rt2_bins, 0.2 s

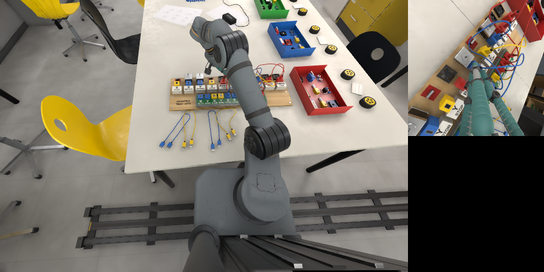R 677 17 75, 4 -55 -83, 2 -83 55, 20. Base. Head 0 63. Camera 1 169 699, 45 0 -89, 0 -100 0

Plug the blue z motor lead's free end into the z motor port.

0 128 128 128 128 128 128 254 128 128 128 128 128
